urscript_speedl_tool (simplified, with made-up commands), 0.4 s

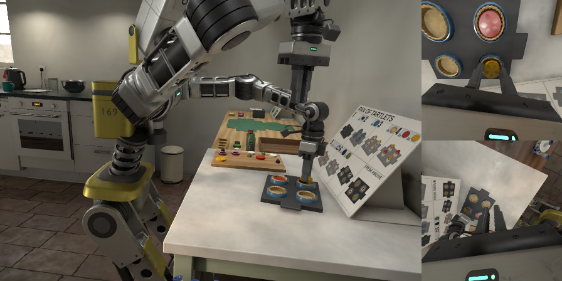R 207 49 623, 0 100 0, -90 0 -44, 12. L 329 312 817, 0 100 0, 51 0 86, 36. Base. Camera 362, 1 25 97, 100 -5 0

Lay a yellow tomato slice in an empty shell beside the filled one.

right: speedl(in_tool([0.000, 0.000, 0.000, 0.00, 0.00, 0.00]), a=5)
right: rq_move(228)
left: speedl(in_tool([-0.001, 0.000, 0.018, 0.00, 0.00, 0.00]), a=5)
left: rq_move(174)
set_base([0.000, 0.000, 0.000])
